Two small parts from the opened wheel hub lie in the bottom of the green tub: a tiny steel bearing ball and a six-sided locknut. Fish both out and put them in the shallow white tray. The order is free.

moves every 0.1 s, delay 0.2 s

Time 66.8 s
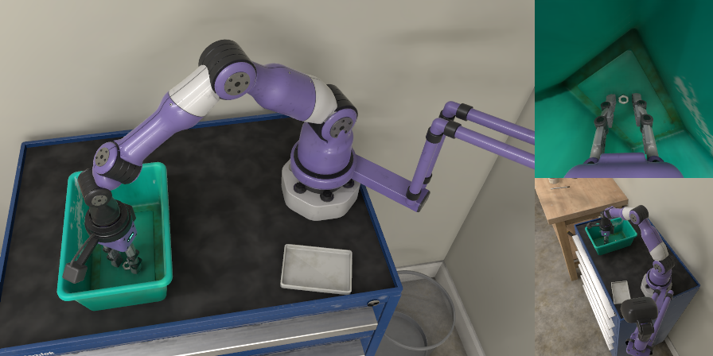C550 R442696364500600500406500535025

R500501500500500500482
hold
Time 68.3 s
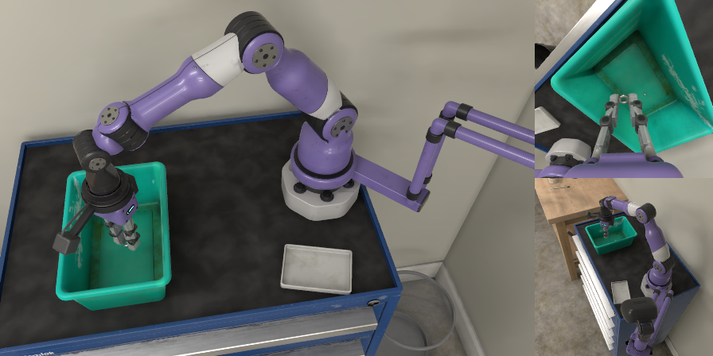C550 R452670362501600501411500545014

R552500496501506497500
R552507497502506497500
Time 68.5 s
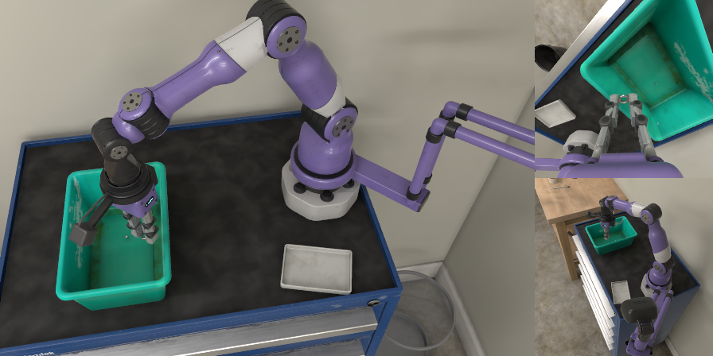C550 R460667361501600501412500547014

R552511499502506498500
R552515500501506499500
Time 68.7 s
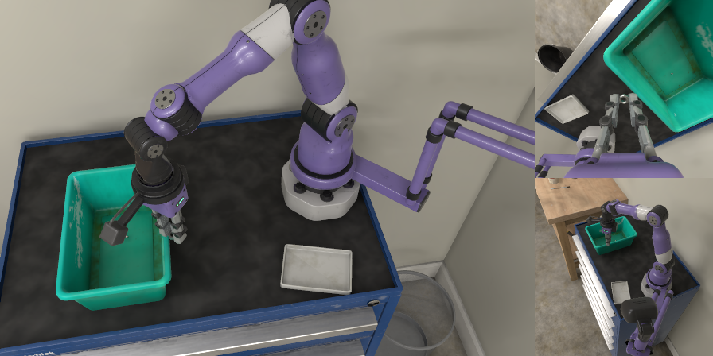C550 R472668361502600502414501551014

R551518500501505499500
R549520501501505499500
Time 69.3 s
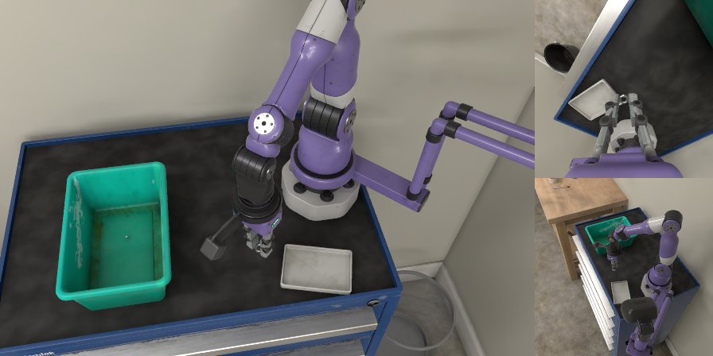C550 R505680362501600505422498562014

R524519503
R514515502
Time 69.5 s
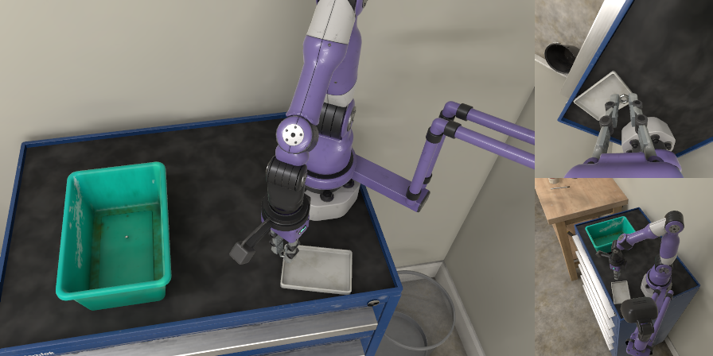C550 R515686363501600505424497565014

R506510501500500500500
R502505500
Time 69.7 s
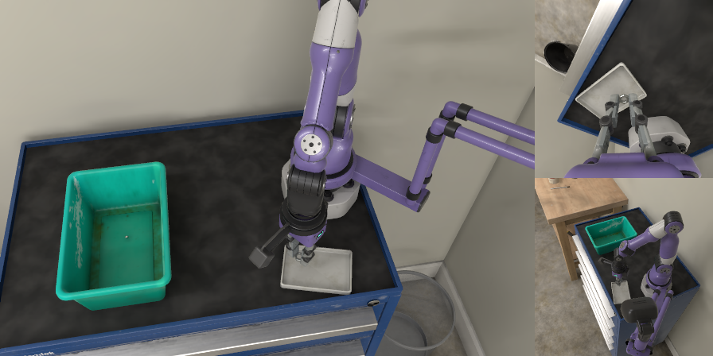C550 R518689363501600505424498565014

hold
hold
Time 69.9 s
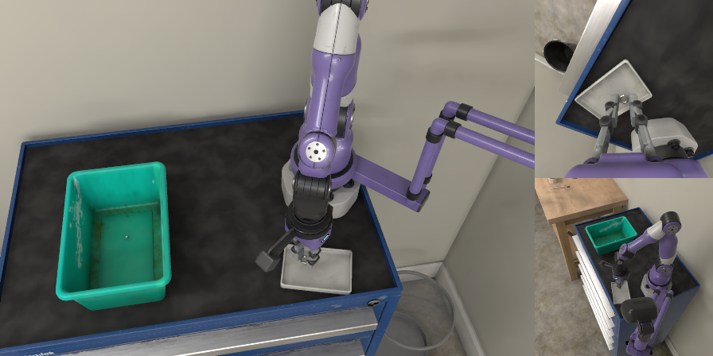C550 R519690363501600505424497565014

R500504500
R500508500
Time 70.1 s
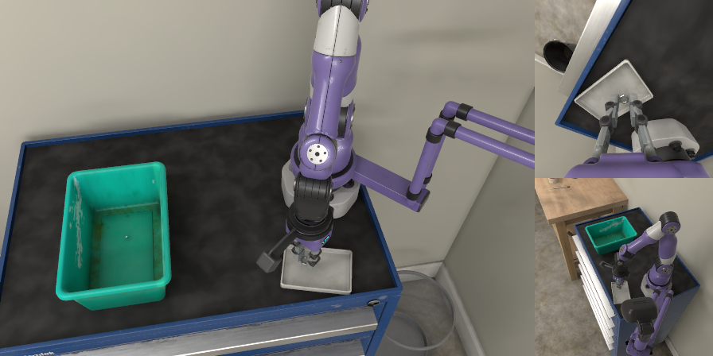C550 R519690363501600505424497565014

R500509500
R500508500
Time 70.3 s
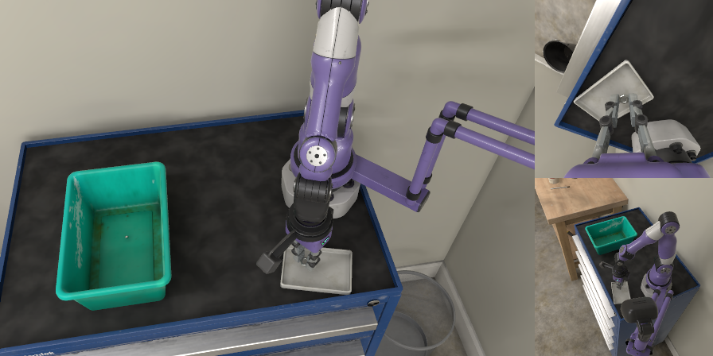C550 R519692363501600505424497565014

R500506500
R500504500500500500510
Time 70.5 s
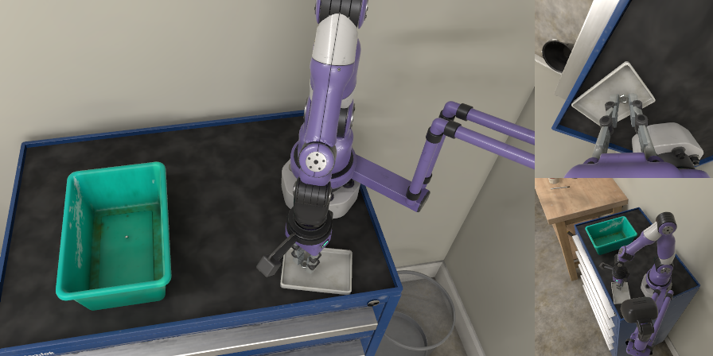C550 R519694363501600505424497565014

R500502500500500500506
R500501500
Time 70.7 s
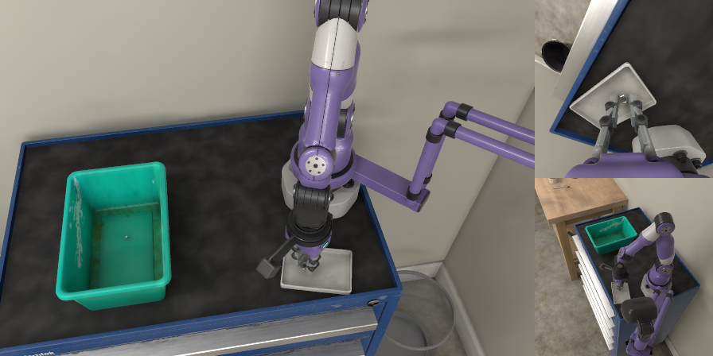C550 R519695363501600505424497565014

hold
hold
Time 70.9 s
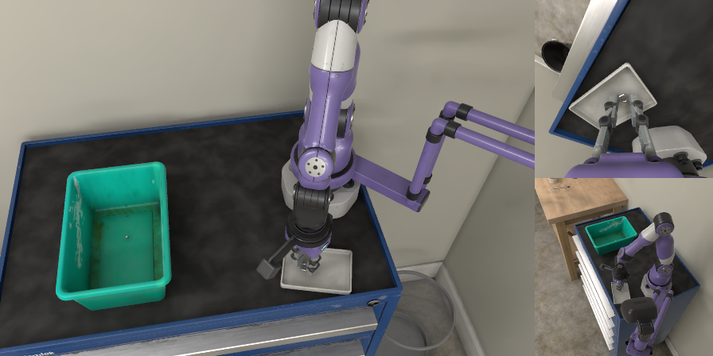C550 R519695363501600505424497565024

hold
hold
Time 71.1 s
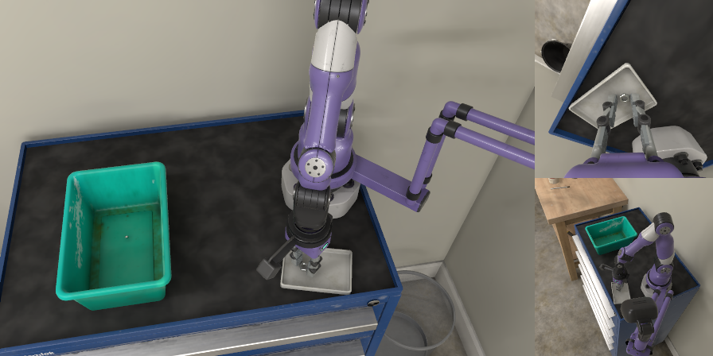C550 R519695363501600505424497565021

hold
R499493500
R495484499
R485476498
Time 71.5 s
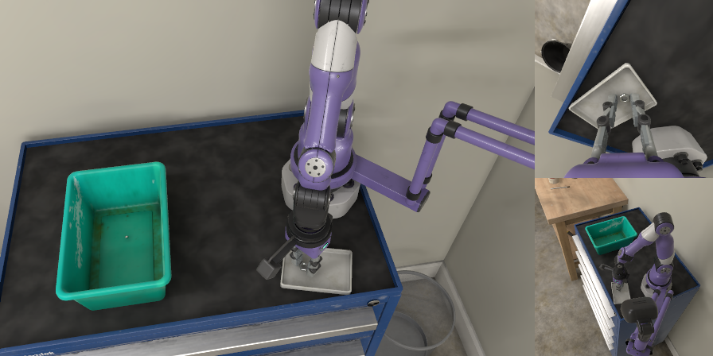C550 R519695363501600505424497565021

R474471499500500499500
R465471500
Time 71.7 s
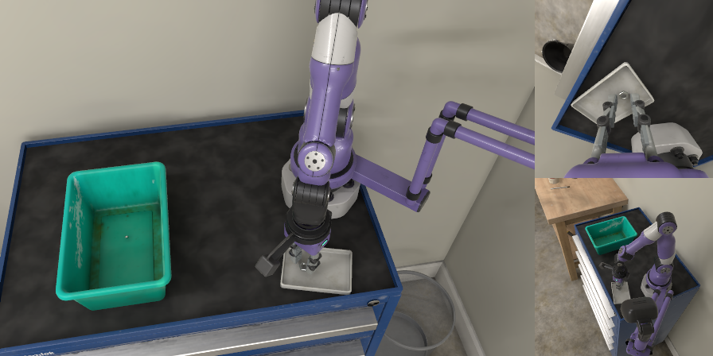C550 R517691363501600505424498565021

R458473501500500499500
R455477502
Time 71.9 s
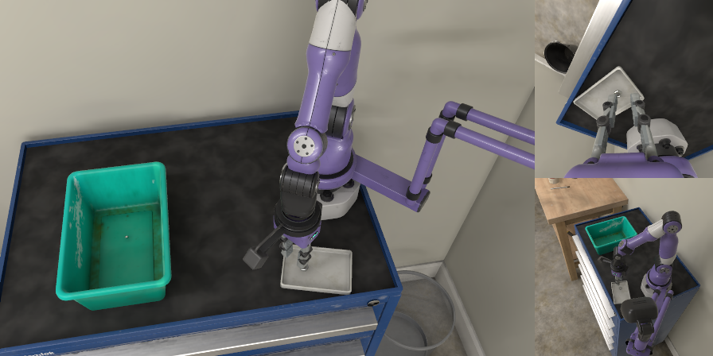C550 R508682363502600505424499565021

R454480503499500500500
R453483505
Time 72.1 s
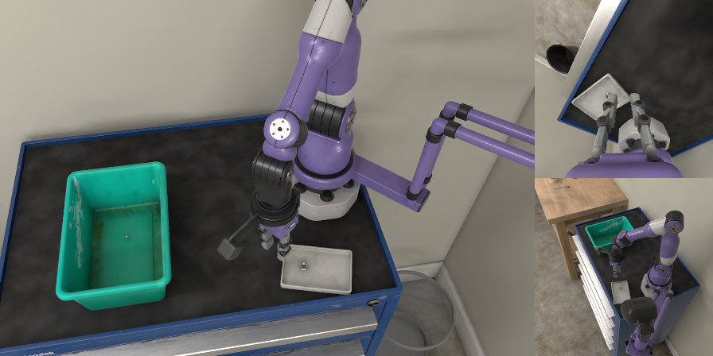C550 R501678363503600505424500565021

R451485507
R451487508499500501500
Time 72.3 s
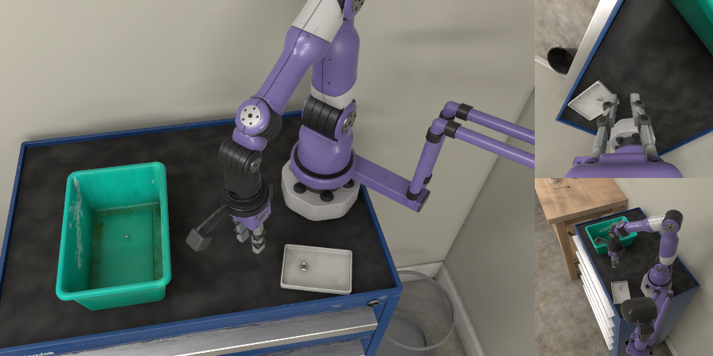C550 R491674363504600503424501565021

R451489509
R450492511499500502500
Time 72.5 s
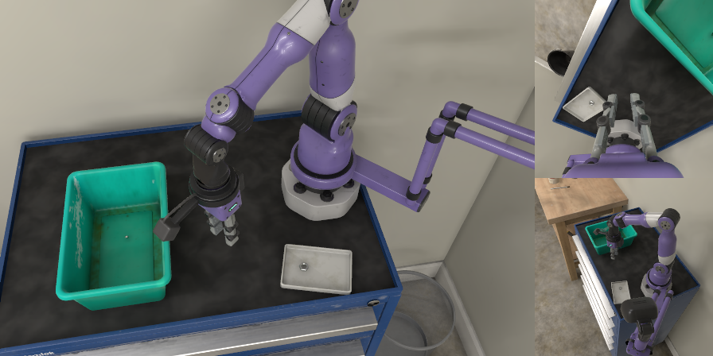C550 R480670365504600503424501565021

R450496512499500503500
R451501514499500503500
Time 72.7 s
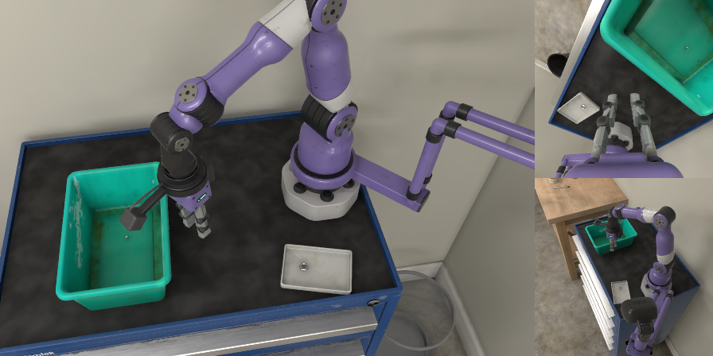C550 R466668368504600502424502565021

R452508516
R457519516499500502500
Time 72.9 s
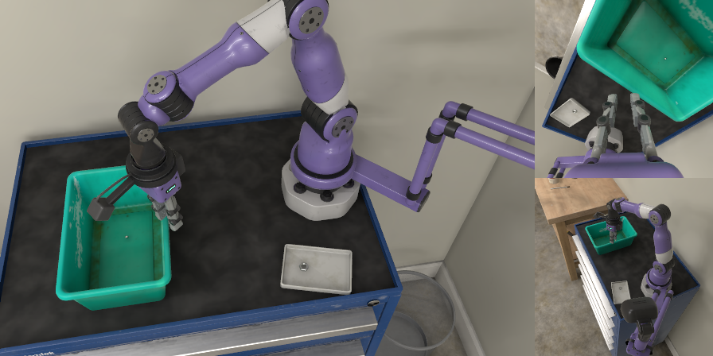C550 R456668370502600501424501565021

R465528516
R477534513500500502500
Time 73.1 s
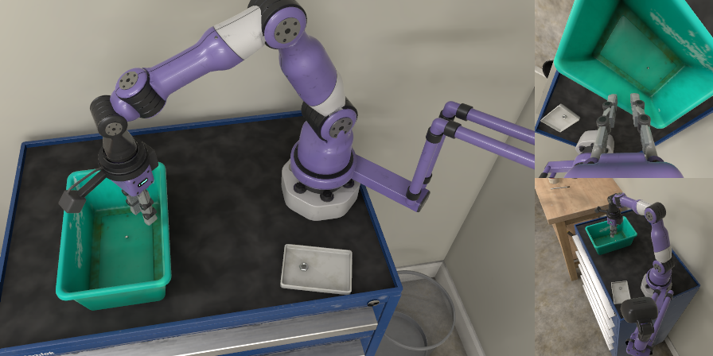C550 R448670373502600500424501565021

R488536509
R494530506
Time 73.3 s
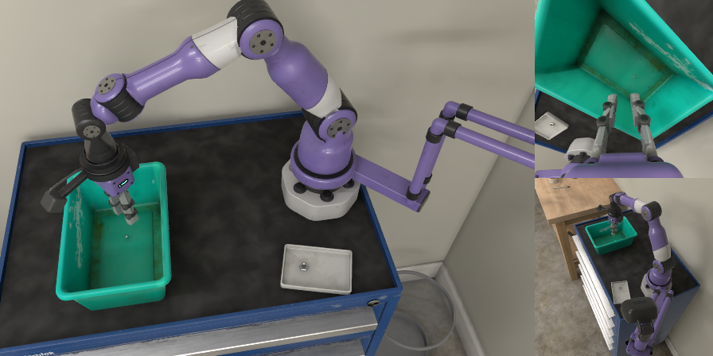C550 R441677376502600500424501565021

R498523503
R499515501
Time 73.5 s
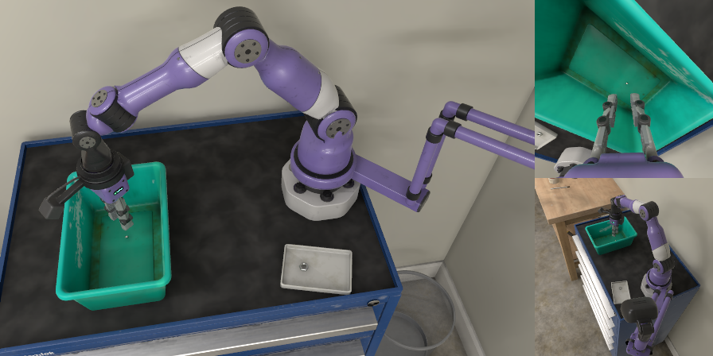C550 R439686378501600500424501565021

R500509500
R500505500
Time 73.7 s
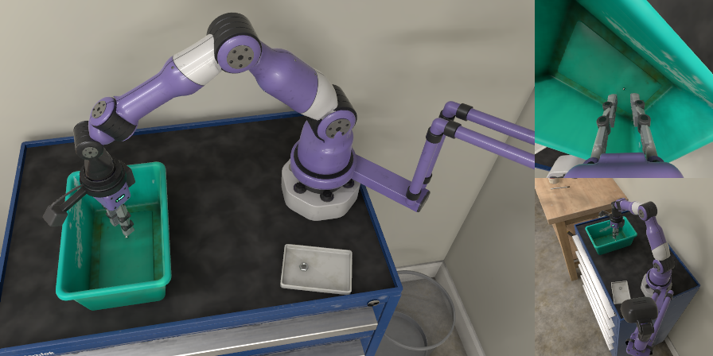C550 R439689378501600500424500565021

R500502500
hold
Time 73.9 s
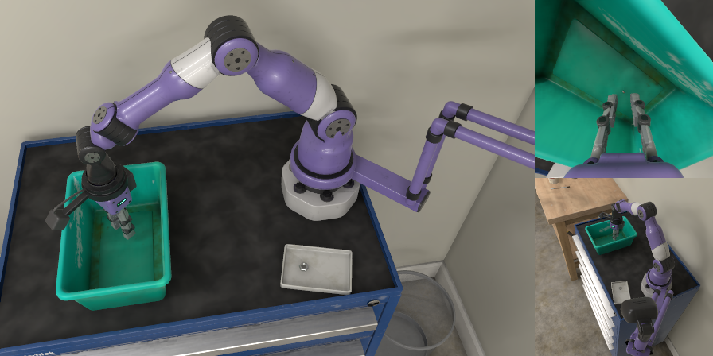C550 R439690378500600500424500565021

R500500500
hold
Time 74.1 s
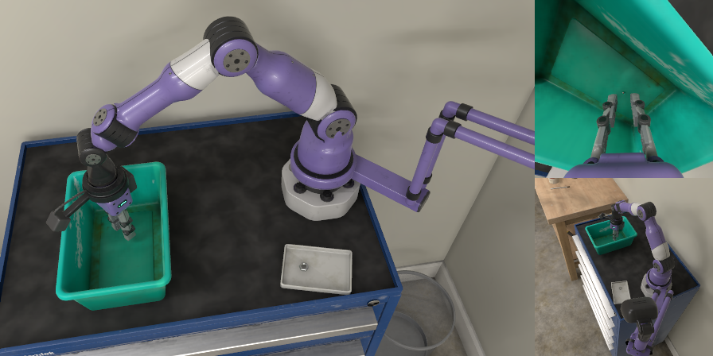C550 R439691378500600500424500565021

hold
R500500493
R501501484
R501502477
